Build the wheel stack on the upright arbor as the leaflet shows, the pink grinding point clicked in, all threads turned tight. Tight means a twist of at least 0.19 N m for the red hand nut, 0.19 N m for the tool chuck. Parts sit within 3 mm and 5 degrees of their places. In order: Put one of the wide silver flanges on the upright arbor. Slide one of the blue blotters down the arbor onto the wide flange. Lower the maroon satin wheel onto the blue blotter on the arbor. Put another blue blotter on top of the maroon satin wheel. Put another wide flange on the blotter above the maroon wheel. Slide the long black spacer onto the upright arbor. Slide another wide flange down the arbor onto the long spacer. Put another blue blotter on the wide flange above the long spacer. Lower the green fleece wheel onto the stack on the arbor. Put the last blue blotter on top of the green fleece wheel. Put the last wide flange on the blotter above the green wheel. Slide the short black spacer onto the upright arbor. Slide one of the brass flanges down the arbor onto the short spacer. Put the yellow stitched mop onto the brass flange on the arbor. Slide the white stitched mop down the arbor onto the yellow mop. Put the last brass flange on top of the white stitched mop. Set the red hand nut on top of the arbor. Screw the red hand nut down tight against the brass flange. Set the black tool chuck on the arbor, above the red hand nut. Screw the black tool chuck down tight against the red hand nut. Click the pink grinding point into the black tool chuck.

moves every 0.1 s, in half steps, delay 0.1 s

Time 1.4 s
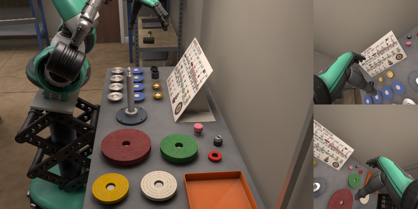C532 R491572503500600500600500507096t515488623i521606624m504606625r487607622l472604602e431583450 L487585584500600500400500493096t515512623i521394624m504394625r487393622l472396602e435571656

hold
B499498501
B496494502
B492488504
B489482505
B485476507
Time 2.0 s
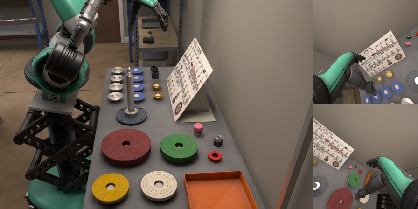C532 R490572501500600499600500508096t515488623i521606624m504606625r487607622l472604602e430583448 L485585582500600499400500492096t515512623i521394624m504394625r487393622l472396602e433571654

R497500495 L497498495 B482470509
B479465511
B477462513
B475459513
B474456514
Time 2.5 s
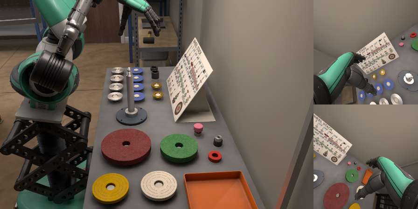C532 R482573484500600500599500512096t515488623i521606624m504606625r487607622l472604602e425583429 L474585565500600500401500488096t515512623i521394624m504394625r487393622l472396602e419571635

B473455514
B472455514
B472455514
B474457514
B476459513
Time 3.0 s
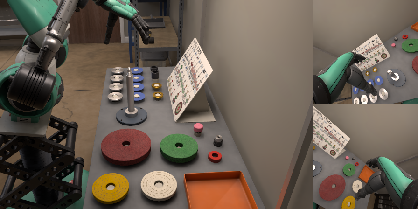C532 R474572467500600500599500517096t515488623i521606624m504606625r487607622l472604602e420583411 L462585547500600500401500483096t515512623i521394624m504394625r487393622l472396602e405571617

B477463512
B479467511
B482472509
B486476507
B490483505
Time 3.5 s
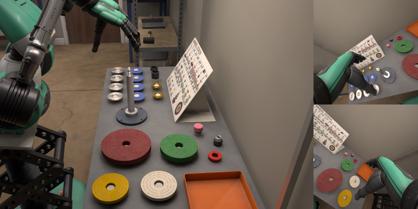C532 R468572452500600500598500521096t515488623i521606624m504606625r487607622l472604602e417583394 L453585532500600500402500479096t515512623i521394624m504394625r487393622l472396602e393571598

B494489503
hold
hold
hold
R502492504 L498486510
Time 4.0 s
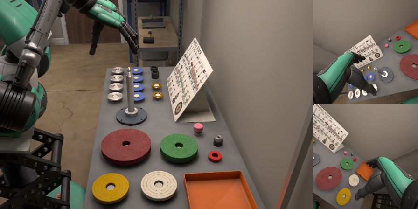C532 R468573449500600500598500522096t515488623i521606624m504606625r487607622l472604602e416583389 L452585529500600500402500479096t515512623i521394624m504394625r487393622l472396602e390571593

R504494500503500501500 L498478514500502500500
R509530500508496503500e509530486 L498502530494508501500
R514574502511492503500 L497540547487516502500
R517602503511492503500 L501570558483520502500
R515606503511494503500 L500584561485520501500
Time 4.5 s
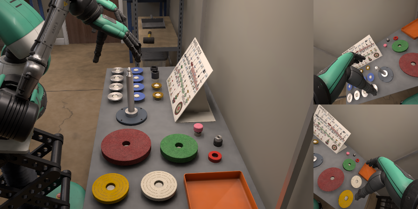C532 R470585450498600506597500526096t515488623i521606624m504606625r487607622l472604602e416592384 L452590538499600492401498488096t515512623i521394624m504394625r487393622l472396602e387580604

R514606502511494503500 L496588558485518501500e452576568
R513606500511494503500 L494588555486516503500
R513608500511494503500 L496588554486516503500
R513608500511494503500 L499592555487518502500
R514608502509494504500 L500590556487518500500
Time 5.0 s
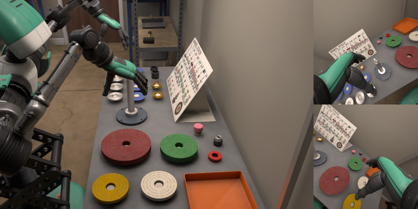C532 R474613450494599515595501531096t515488623i521606624m504606625r487607622l472604602e410608375 L451614552495598480400496505096t515512623i521394624m504394625r487393622l472396602e373600618

R514608502509496504500 L498590557487516500500
R513608503510496502500 L496590558486516503500
R512608501510494502500 L497590555486516503500
R513608500511494503500 L499590555487516502500
R514606502511494503500 L500590556487516502500
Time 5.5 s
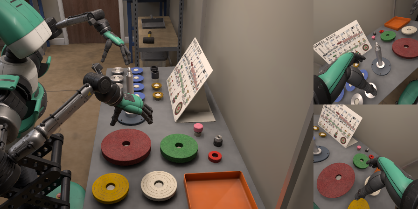C532 R477639451491597522593501536096t515488623i521606624m504606625r487607622l472604602e404616372 L450635565490595470402496519096t515512623i521394624m504394625r487393622l472396602e360612623

R514608502510494502500 L498592557487518502500
R514606502510494502500 L498590557487518500500
R513600500510496502500 L499590555485518501500
R512590501508496503500 L498590553485518501500
R507570501 L499588550487518500500
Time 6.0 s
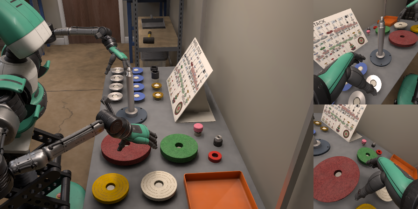C532 R480666452486594530591500540096t515488623i521606624m504606625r487607622l472604602e400620371 L449659579483590460406498535096t515512623i521394624m504394625r487393622l472396602e353619623

R503548501 L498580544489514501500
R502522499 L495562525
L493542504
L495520496
L498506496
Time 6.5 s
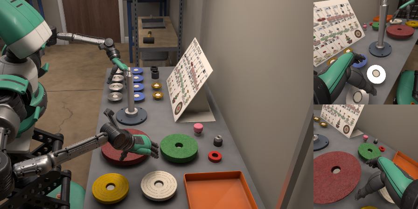C532 R481674452486594531591500541096t515488623i521606624m504606625r487607622l472604602e402621371 L448675585479587456409500542096t515512623i521394624m504394625r487393622l472396602e355621623

R500500500
L500500500500502500500
hold
L500500500500500500500
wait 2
Lm500501500
Li498500500m500515500r500508501l500501501
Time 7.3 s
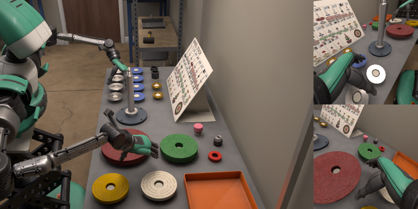C532 R481674452486594531591500541096t515488623i521606624m504606625r487607622l472604602e402621371 L448676585479587456409500542096t515512623i521394624m504394625r487393622l472396602e355621623

Li496500500m500547485r500538496l502520507
Li495500500m501555465r502563471l505552498
Lm502541453r502553450l507562471
Li498500500m502517465r502526452l505541452
Lm501505483r501504473l502514462
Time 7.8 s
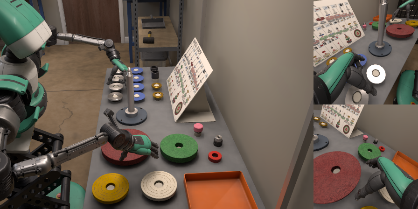C532 R481674452486594531591500541096t515488623i521606624m504606625r487607622l472604602e402621371 L448676585479587456409500542072t515512623i516396624m505454584r489459583l478458589e355621623

Ll500500483
hold
L496506493t500499500i500501500m500500499r500500499l501499498
L493520481t500493502i500507502m500500498r500500498l501499498
L489534474t500498500i500501500m500500499r500500499
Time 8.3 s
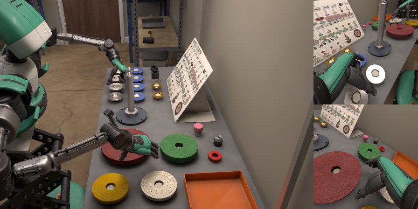C532 R481674452486594531591500541096t515488623i521606624m504606625r487607622l472604602e402621371 L448677584479587456409500542070t515511623i515396624m506456574r490460567l479461560e355621623

L487540471t500499500i500501500
L489540474i500498500m500500501
L491536478t500501500
L493526486
L496512493
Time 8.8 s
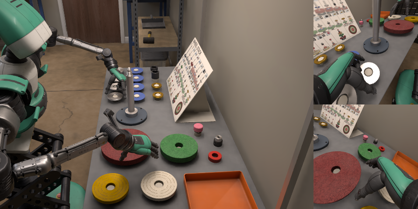C532 R481674452486594531591500541096t515488623i521606624m504606625r487607622l472604602e402621371 L445687578479587456409500543068t515510624i515397625m506457574r490460566l479461559e354623623

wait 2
Lt500495501i500505501
Lt500489501i500511501
Lt500486500i500514500
Lt500489500i500511500
Lt500497500i499500500
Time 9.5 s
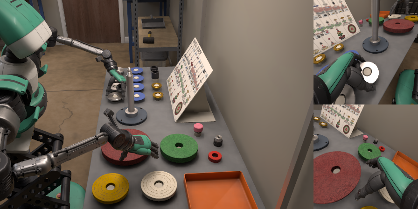C532 R481674452486594531591500541096t515488623i521606624m504606625r487607622l472604602e402621371 L445688577479587456409500542052t515499624i515408625m506457574r490460566l479461559e354623623

Lt500493501i500508501m500500499r500500499l500500499
Lt501484501i501518501m500500497r500500497l500500497
Lt501477500i502525500
Lm500500497r500500497l501500497
Lt501475499i501524498m500500497r500500497l501499498
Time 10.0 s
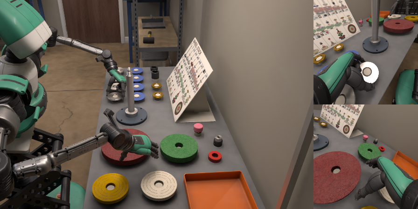C532 R481674452486594531591500541096t515488623i521606624m504606625r487607622l472604602e402621371 L445688577479587456409500542050t515498625i516410626m506456572r490460563l479461557e354623623

Lm500500497l501499498
Lm500500497r500500497l500500498
Lm500500497l500500498
Li502523499m500500497r500499497l500500498
hold
L500496500m500500497l500499498
L500484500
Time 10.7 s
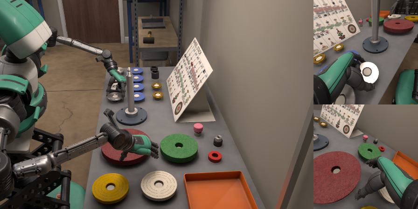C532 R481674452486594531591500541096t515488623i521606624m504606625r487607622l472604602e402621371 L445688577479587456409500542050t515498625i515410626m506456566r490459558l479460553e354623623

L500466500m500499498r499499499
L500442500
L500422500
L500404500r500499499l500499500
L500398500
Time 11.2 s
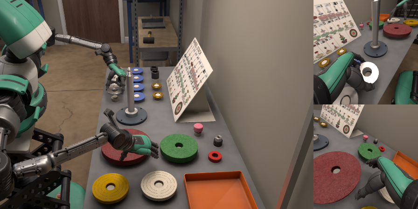C532 R481674452486594531591500541096t515488623i521606624m504606625r487607622l472604602e402621371 L445677577479588456409500542050t515498625i516410626m506455563r490458557l478459551e352621623

L501396497
L503396492
L510398484
L516402474
L527410457
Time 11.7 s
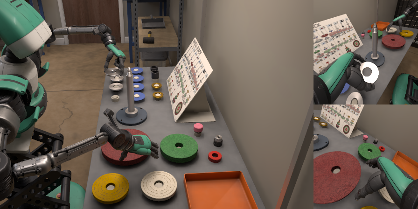C532 R481674452486594531591500541096t515488623i521606624m504606625r487607622l472604602e402621371 L446650576480588456409500542050t515498625i516410626m506455563r490457556l478458551e352619623

L536418439e561476500
L545432425
L550444418
L554456412
L555460411t503475499i501523499
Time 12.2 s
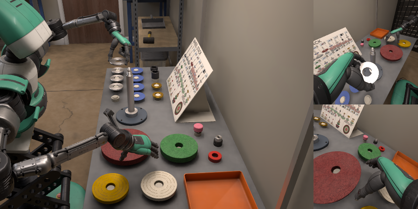C532 R481674452486594531591500541096t515488623i521606624m504606625r487607622l472604602e402621371 L456630560479588456410499543050t515498625i516410626m506455563r490457556l478458551e369613622

L554464412e579466471
L548470419
L532490443
L517510471
L507522492
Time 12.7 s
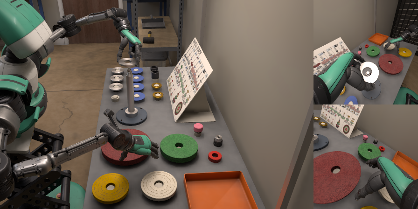C532 R481675452486594531591500541096t515488623i521606624m504606625r487607622l472604602e402621371 L468623539478588457410499543050t516498625i515410626m506455563r490457556l478458551e389606615

L502520499
L500512500
L498504501t500476499
hold
hold
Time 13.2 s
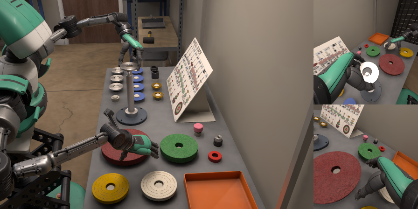C532 R481674452486594531591500541096t515488623i521606624m504606625r487607622l472604602e402621371 L469627538479587456410500543050t516498625i515410626m506455563r490457556l478458551e389608615

hold
hold
hold
L499514503
L498528505
L498536505
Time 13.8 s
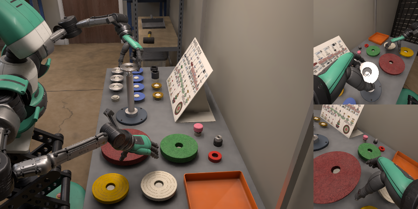C532 R481674452486594531591500541096t515488623i521606624m504606625r487607622l472604602e402621371 L469629538479587456410500543050t515498625i515410626m506455563r490457556l478458551e389608615

L500534504
L500526500502500499500
L499516498
L496508500
L495506503
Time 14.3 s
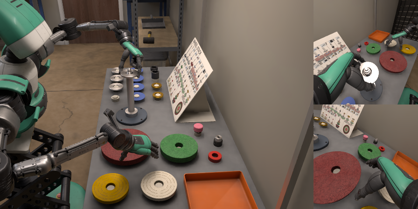C532 R481674452486594531591500541096t515488623i521606624m504606625r487607622l472604602e402621371 L469636539479588457410500543050t515498625i515410626m506455563r490457556l478458551e388611616

L500504504
L505504504
L506502499
L504502495
L499500494
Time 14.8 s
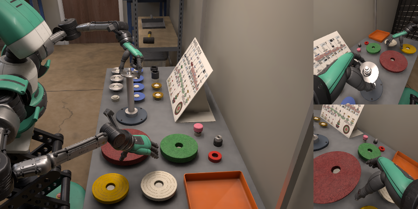C532 R481674452486594531591500541096t515488623i521606624m504606625r487607622l472604602e402621371 L469637539479588457410500543051t516499625i515411626m506455563r490457556l478458551e388612616

L495500494
L496500500
L496500505
L497500504
R498498501 L501502502
